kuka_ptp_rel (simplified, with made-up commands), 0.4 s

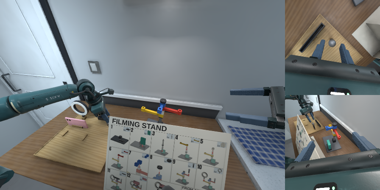R joints 29 45 11 126 -83 82 -26, 417 -207 350, 47 80 -37, 88 -42 21, 110. L joints 84 70 -85 108 -88 75 -20, 453 298 141, 15 -22 -96, -85 -53 -1, 44. Torso joints 491. Base. Camera 117 20 531, 83 19 -53, 22 -97 0

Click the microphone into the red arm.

R: PTP_REL {A1 0.05, A2 0.00, A3 -0.06, A4 -0.04, A5 -0.02, A6 -0.01, A7 0.00}
L: PTP_REL {A1 -0.91, A2 0.11, A3 -0.23, A4 -0.37, A5 0.24, A6 -0.98, A7 -0.52}
